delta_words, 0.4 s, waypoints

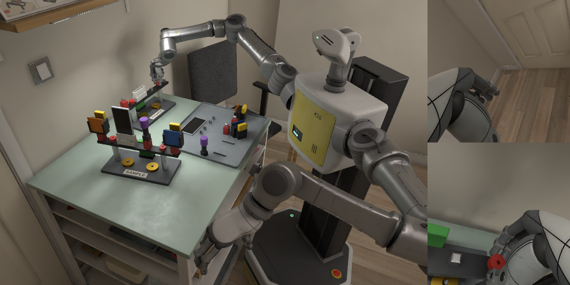R -293 733 1478, 0 100 -1, -62 1 78, 19, tips 16 33 134, 26 68 135, 6 69 135, -11 45 63. L 27 639 415, 0 100 0, 93 0 38, 104, tips 9 10 133, 25 -112 135, 6 -113 135, -11 -113 131. Base. Camera 872, 0 61 79, 100 0 0

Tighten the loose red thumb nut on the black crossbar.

R left 1 up 1 near 1 tipaway 1 cw 34 open 1t500500500i501500500m500501500r500499502 L right 0 B500500500
